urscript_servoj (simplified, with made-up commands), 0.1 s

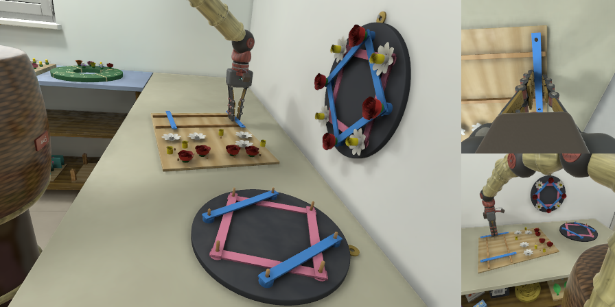R joints -31 74 11 37 0 57 -68, 733 426 814, 0 0 -100, 99 16 0, 17. Torso joints 313. Base. Camera 513 -656 1161, 18 89 -42, 98 -15 10
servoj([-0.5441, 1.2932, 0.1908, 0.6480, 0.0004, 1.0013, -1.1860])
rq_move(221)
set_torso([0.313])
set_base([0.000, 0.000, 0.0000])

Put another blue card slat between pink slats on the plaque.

rq_move(231)
